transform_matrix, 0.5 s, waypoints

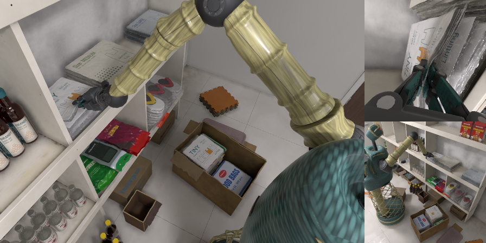R 972 -42 1043, 83 13 -53, -53 -9 -85, 4. Camera 273 350 1782, 31 -57 -76, -83 -55 8
matrix: 0.159 -0.527 0.835 0.972 -0.987 -0.088 0.133 -0.042 0.004 -0.845 -0.535 1.043; gripper: 0.004

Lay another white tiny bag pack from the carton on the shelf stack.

matrix: 0.122 -0.531 0.839 0.963 -0.992 -0.067 0.102 -0.038 0.002 -0.845 -0.535 1.041; gripper: 0.003
